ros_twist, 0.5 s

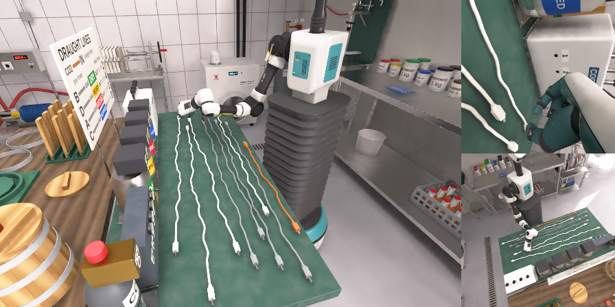R 459 -446 883, -29 -63 -72, 91 -41 0, 6, tips 16 31 123, 17 60 123, 6 44 73, -10 40 65, -21 39 59. Base. Camera 996 664 1444, -51 -66 -56, -79 61 -1

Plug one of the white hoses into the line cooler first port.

twist: {linear: {x: -0.001, y: 0.001, z: 0.000}, angular: {x: 0.00, y: 0.00, z: 0.00}}
gripper: {position: 0.016}
thumb: {thumb_x: -0.002, thumb_y: -0.019, thumb_z: 0.005}
index: {index_x: -0.004, index_y: 0.019, index_z: 0.005}
middle: {middle_x: 0.000, middle_y: 0.000, middle_z: 0.004}
ring: {ring_x: 0.000, ring_y: 0.000, ring_z: 0.000}
little: {little_x: 0.000, little_y: 0.000, little_z: 0.002}
cmd_vel: {linear: {x: 0.000, y: 0.000}, angular: {z: 0.000}}
